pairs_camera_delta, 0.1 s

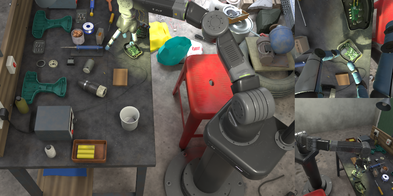R -88 -272 1594, -5 52 85, 59 70 -39, 34, tips 0 -25 146, 115 0 129, 0 25 146, -114 0 130. Camera 1293, 5 -52 -85

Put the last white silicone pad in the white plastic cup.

position x=+0 y=+3 z=+5 grip=-3 thumb thumb_x=+0 thumb_y=+2 thumb_z=+0 index index_x=+0 index_y=+0 index_z=+0 middle middle_x=+0 middle_y=-3 middle_z=+0 ring ring_x=+0 ring_y=+0 ring_z=+0
